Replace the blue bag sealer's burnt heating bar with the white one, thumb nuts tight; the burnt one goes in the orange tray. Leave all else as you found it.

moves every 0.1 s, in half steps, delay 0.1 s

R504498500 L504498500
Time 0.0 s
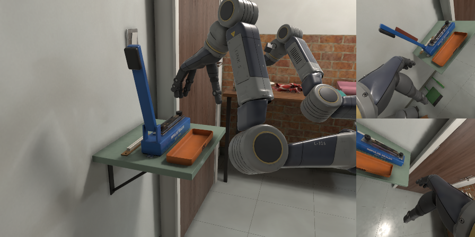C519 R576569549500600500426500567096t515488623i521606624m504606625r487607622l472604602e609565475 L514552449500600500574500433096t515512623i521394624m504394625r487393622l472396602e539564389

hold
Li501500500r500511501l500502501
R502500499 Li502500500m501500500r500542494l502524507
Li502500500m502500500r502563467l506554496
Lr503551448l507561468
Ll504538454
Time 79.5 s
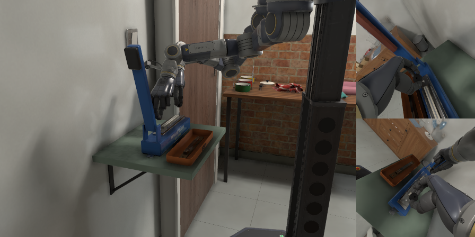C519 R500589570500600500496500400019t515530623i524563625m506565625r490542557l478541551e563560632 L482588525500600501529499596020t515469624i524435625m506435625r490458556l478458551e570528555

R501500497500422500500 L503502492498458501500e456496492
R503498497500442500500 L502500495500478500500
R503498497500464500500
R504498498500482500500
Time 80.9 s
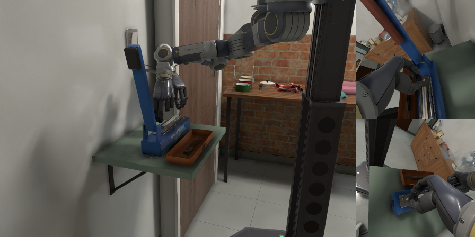C519 R500592570500600500549500413019t515530623i524563625m506565625r490542556l478541551e548551629 L482591525500600500502500600020t515469624i523435625m506435625r490457556l478459551e561529554

R501514497 L501514497
R503510497 L503510497
R503506497 L504506498
R504506498 L502506499
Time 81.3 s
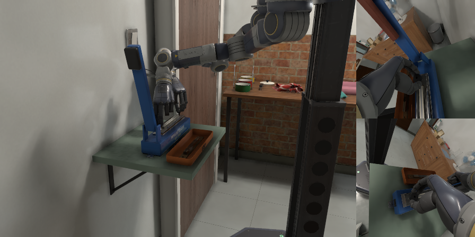C519 R500595570500600500549500413019t515530623i524563625m506565625r490542556l478541551e549552628 L482595525500600500502500600020t515469624i523435625m506435625r490457556l478459551e561531553

R504508498 L501506497
R501510497 L501504497
hold
R504508498
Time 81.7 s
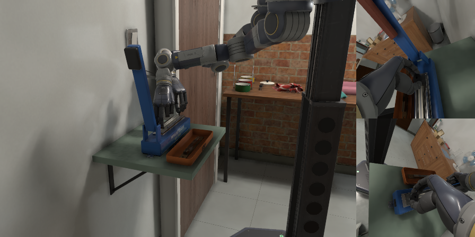C519 R500596570500600499549500413018t514530623i524562624m506565624r490542556l478541551e549552628 L482596525500600500502500600020t515469624i523435625m506435625r490457556l478459551e561531552

hold
hold
R506506498
R508504499
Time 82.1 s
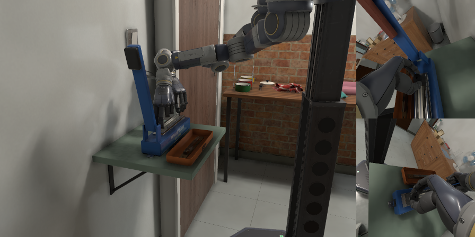C519 R500596570500600499549500413018t514530623i524562624m506565624r490542556l478541551e549552628 L482596525500600500502500600020t515469624i523435625m506435625r490457556l478459551e561531552

R506504500 L501500497
R503504501
R501504502
R498504501
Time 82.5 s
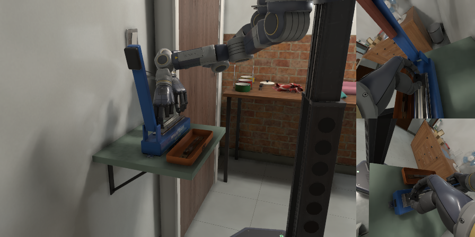C519 R500596570500600499549500413018t514530623i524562624m506565624r490542556l478541551e550552628 L482597525500600500502500600020t515469624i523435625m506435625r490457556l478459551e561531552

hold
R498498494
R500498494
R501498493
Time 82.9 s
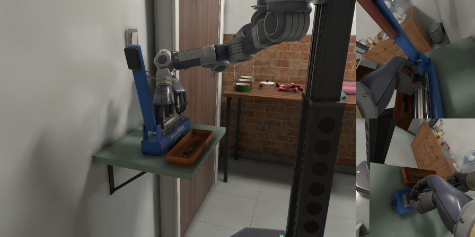C519 R500596570500600500549500413019t515530623i524563625m506565625r490542556l478541551e549552628 L482597525500600500502500600020t515469624i523435625m506435625r490457556l478459551e561531552

R503498492
R506498493
R507498497
hold
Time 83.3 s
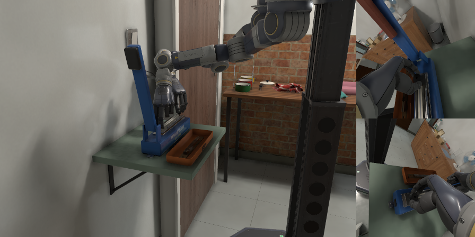C519 R500596570500600500549500413019t515530623i524563625m506565625r490542556l478541551e549552628 L482597525500600500502500600020t515469624i523435625m506435625r490457556l478459551e561531552

R503500497
R501502497
R501502497
hold
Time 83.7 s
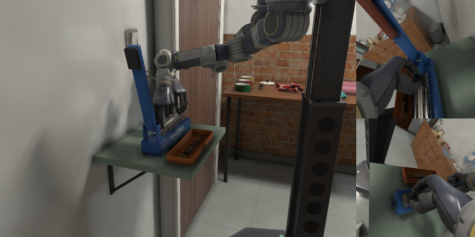C519 R500597570500600500549500413019t515530623i524563625m506565625r490542556l478541551e550553628 L482597525500600500502500600020t515469624i523435625m506435625r490457556l478459551e561531553

hold
R501502497500502500500t501519494i498491497m500490496 L501502497500502500500t503480493i498512496m500508497
R502504499500506500500t503531487i497484494m500484493 L501504497500506500500t504469487i498517494m500514495r500500501
R504506498500516500500t504535484i497482493m500481492e514506507 L504504498500516500500t504467485i498519493m499515494
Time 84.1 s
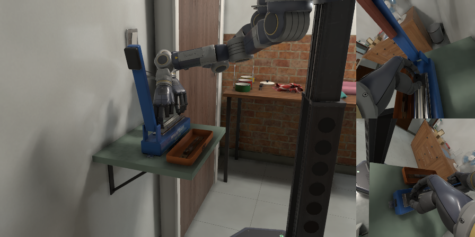C519 R500597570500600500549500413019t515530623i524563625m506565625r490542556l478541551e550553628 L482597525500600500502500600020t515469624i523435625m506435625r490457556l478459551e561532552

R503506497500532500500t504536483i497481492m499480491 L504504498500532500500t504466485i498520493m499516494e528504506
R503504497501562502500i498482493m499481492 L504504498503560501500t504467486i497519493m499515494r500500499
R503502497501588502500t503533485i498484494m499483493 L504500498503586501500t504469487i496518494m500514495e572510507
R501502497500592500500t502530488i498486495m500485494 L502500499500592500500t504473490i497516495m500512496
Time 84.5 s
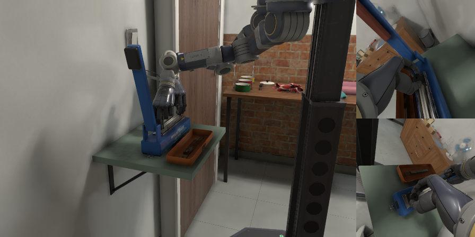C519 R501598570500600500523500403017t515531623i523562624m505564624r490542556l478541551e557557630 L482598525500600500529500596018t515469624i525435625m506435625r490457556l478458551e569533554

R501502497499586498500t502526490i498489496m499487495 L503502501500586500500t503478492i498513496m500509497e545490505
R501502497500582500500t502521493i498491497m500489496 L504502500500582500500t502482494i499512496m500508497
R501504497500578500500t502518495i499492498m500491497l500501500 L504502498500576500500t501485495i498510497m500506498e523518493
R501502497500574500500t502514496i499494498m500492498 L504502498500572500500t501488496i498509497m500505498e519564473
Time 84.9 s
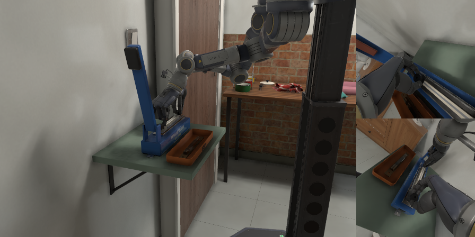C519 R501598570500600500458499409018t514530623i524562624m506564625r490542556l478541551e575568627 L483598525500600500582500557019t516469624i524434625m506435625r490457556l478459551e580531555

R501502497502576499500 L504502498500576500500t501487496i498510497
R501502497502578499500t502514496m500492497 L504502498502578499500t501483494i498512496m500507497
R501502497502582499500t502516495i498493498m500491497r500501500e537530427 L504500498502582499500t502475491i498516495m500511496
R501502497502592499500t502519494i498492497m500490496 L504500498502592499500t502471488i498518494m500513495
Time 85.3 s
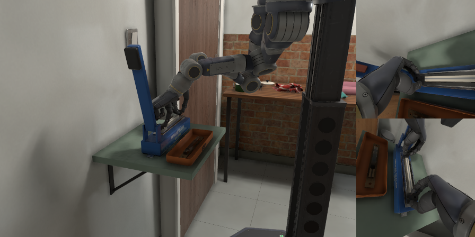C519 R501598570499600500415499447019t514530624i524562625m506565625r490543556l478542551e587577614 L483598524500600499600500503020t516469624i523434625m506435625r490457556l478459551e581545549

R501502497500590500500t502521493i498491497m500489496 L504500498502590499500t503469487i498519493m500514494
R502502499500556500500t503522493i498490497 L504500498502556499500t503470487
Lt503471488i498518494m499513495
Lt502473489i498517494m499512495
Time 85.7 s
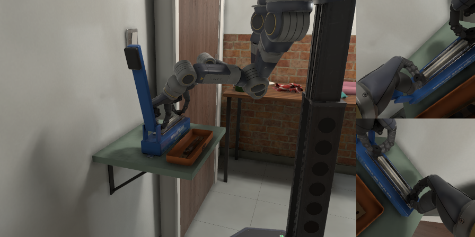C519 R500598569499600500400500503018t514530624i523561625m507565625r490543556l478542551e590580603 L482598524500600500585500448019t516469624i523435625m507435625r490457556l478459551e572558539

Lt502475490i498516495m499511496
R500502500t502514496i499494498m499492497 L501500502498500501500t502483494i498511497m500508497
R492502501t500504499i500498499m500498499 L493500509484500504500t501495499i499503499m500502499
R481500497t500499500i500501500m500501500 L482500509475500508500t501500500i500499500m500499500
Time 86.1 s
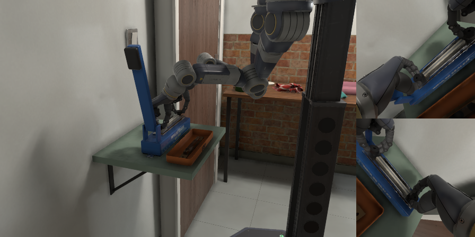C519 R500598569500600500400500503018t514530624i523562625m507564625r490543556l478542551e589580603 L482598524499600499585500447019t515469624i524435625m506435625r490457556l478459551e572558539

R476500479t500499499i500503500m501503500 L470498495483500507500t500500499i500496500m500497500
R486502465t501501500i500505501m500505501 L469500476t500499499i501494501m500495501
R520502468t502502499i500506500m500506500e505504491 L497502460t499498498i500494500m500494500r500500501
R549498487t501498500i500508501m500506501r500500503l500500503e553514466 L532500461t499503499i500495500m500494500r500501502l501502503
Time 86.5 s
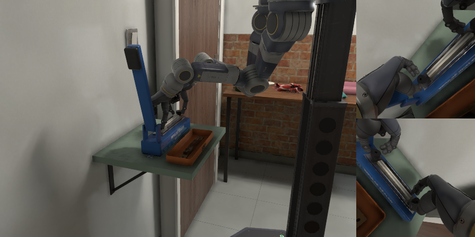C519 R497598565500600500400500503026t513524624i523564625m507566625r490543556l478542551e581578607 L478597522496599487585497447028t516476625i523432625m506433625r490457556l478459551e571558538

R544494517500500500500t501496500m500504500r500498506l500499504e568514451 L550496495t499505500i500497500m500496500r500502506l500502505
R524496544i501502499r501496505l501497506 L547494531r500501504l500501504
R510502561i501500499m499498499r500498505l501498503 L539496553r500503504l500501505e546488512
R501504560m498492498r500500503 L528498553i501511499r500502503e536486515
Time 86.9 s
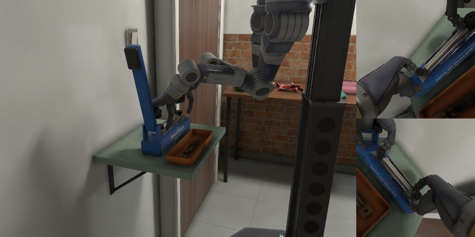C519 R504597567500600499400500503039t515522624i523572625m508579626r490541561l478541555e594581597 L485597520495599487585498448041t515479624i523418626m506428625r490459561l478460555e579560536

R485504538m498493499r500501503l500500502e477498539 L505500543499502498500i500509499m501507499r500501503l501500504e505488513
R469502513i498494500m499499500r500500502e441490589 L477502529i500502500m501508498r500500502l501500502e474490511
R460498486 L458502508i500499500m500503499r500500502e456492509
R470500447i500500501r500499501l501500501 L447502465m501500500r500500502e439498499
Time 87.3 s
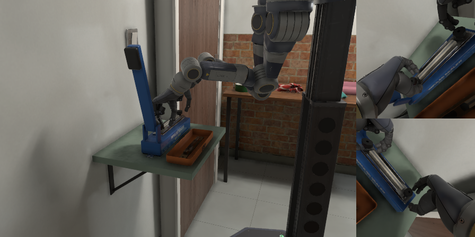C519 R500598576500600500400500503036t515521624i524573625m506571625r490541565l478540558e592580601 L485597530495599487585497447036t515479624i524429625m506428625r490461564l479461559e581558539

R494500422m501501500 L460502432m500499500r500499501e442506489
R533498437 L501500428m500499501r500499501e481514484
R553498476t505506500l500499501 L535500453t496494500e521516487
R541496520t501502500 L546496501
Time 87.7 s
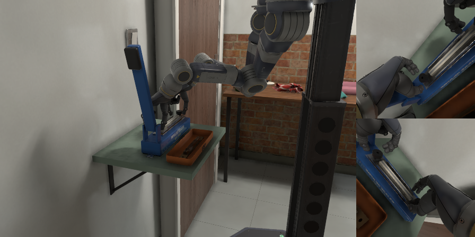C519 R499598564501600500400501504038t514520624i524573626m506572625r490540566l479540559e583579606 L479598520496599487585497447038t516481624i524428625m506428625r490460566l479461559e572559538

R520498550i500498499 L541496537t500499500
R507502564 L539498558i501503500
R499504561m498492499 L530498557i501510500
R485502536i498496499m499494499 L505500543i500509499m501507498
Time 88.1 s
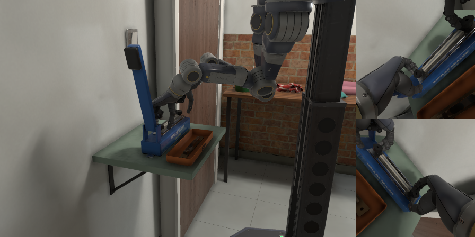C519 R503598571500600499400500503040t515521624i525576626m507577626r490540566l479539560e597581591 L486598523495599487585498448042t515478624i524422626m505421627r490460566l479461559e581559537

R468500511i498494499m499499500e437490601 L475500528i500502500m501508498e471486514
R459500484i499498500m500501500e427484581 L456502503i500499500m500502499e453488513
R470500441e432484545 L447502461m500499500e437498500
R501498422i500501500e457492511 L464500433e445506488
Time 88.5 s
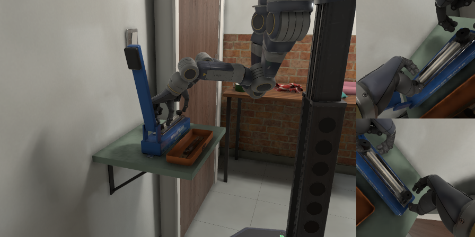C519 R498598575500600500400500504035t515521624i523572625m506572625r490540566l479539560e587579606 L482598530495599486585497447034t515478624i524429625m507429625r490460566l479461559e578557540

R540496438e516508476 L506500429e485516484
R553498481t505506500 L537500457t495494500e523516488
R536496524t501501500 L545496503t499499500e544506497
R517498552 L542496539e548496506
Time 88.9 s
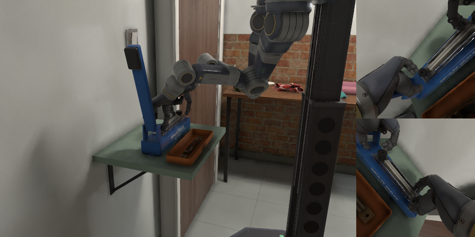C519 R502598564500600500400500504037t515521624i523574625m506573625r490540566l479539560e589580602 L481598517496599487585497447036t515479624i524428625m506427625r490460566l479461559e574559537

R506502567 L539498558e548490511
R498504559m498492499 L527498556i501512499
R481502534i499495500e467496561 L500500543i500509499m501507499
R464500506i500495500m500499500e434488603 L472500527i500502500m501507499
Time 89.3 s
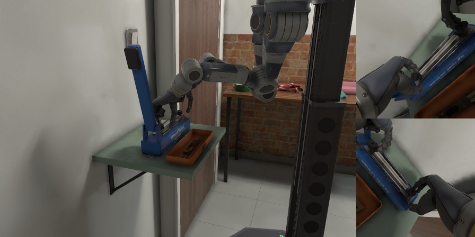C519 R503598574500600500400500503038t515521624i524576625m506573625r490540566l479539560e597581591 L487598526495599487585497448039t515479624i524427626m506422626r490460566l479461559e583558539

R459500473i500499500 L454502497i500499500m500502500
R475500433 L446502453i500498500
R508498425 L471500430m500499500
R545496447t507506500 L513500430e494514485
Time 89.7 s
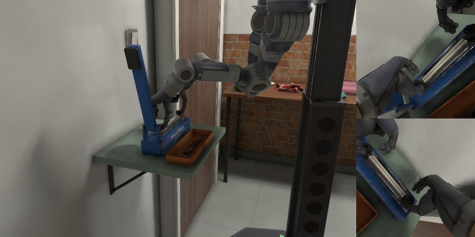C519 R496598570501600500400501504042t509515624i523572625m506572625r490540566l479539560e583578607 L479598527496599487585496447041t521484625i524428625m506428625r490460566l479461559e573557540

R552496490 L541500468t497496499e529510492
R532496530 L547496515t500499500e546502503
R514500555 L540496544e547494509
R504504569 L537498560e547490509
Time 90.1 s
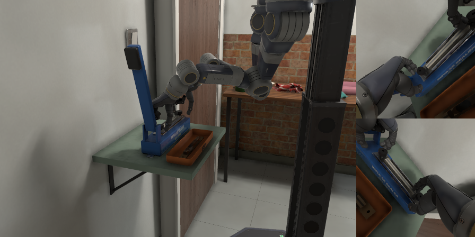C519 R504598565500600499400500503038t515521624i523573625m507576626r490540566l479539560e593581597 L483598518494599487585498448039t515479624i523422626m507427625r490460566l479461559e577559538

R494504554m498492498 L522498554i501511499e527490508
R478502526 L494500537m501508499e491490510
R462500502i500497500m500499500 L466500522i500501500m500506499e464490512
R463500468m501501500 L452502487m500501500e446496505
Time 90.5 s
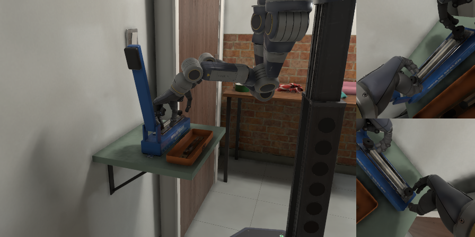C519 R501598576500600500400500504036t515521624i524573625m506572625r490540566l479539560e594581598 L486598529495599487585497447037t515479624i524429625m507427625r490460566l479461559e582557540

R479498427 L448502446i500499500e434502492
R516496427m500501500 L480500430e460510486
R549496452 L521500435t493493499e502518484
R549496499e573520440 L544498476e534512493
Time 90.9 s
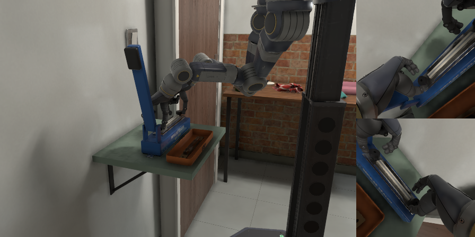C519 R498598565500600500400500503039t514519624i524572625m507572625r490540566l479539560e582578607 L478598522496599487585497447039t517482625i524428625m507428625r490460566l479461559e571557539

R527496539 L544494523t499499500e546500503
R513502557 L539496549e549492508
R504504569 L538498562t501500500e548488511
R490502549m499492499 L517500552i500511499
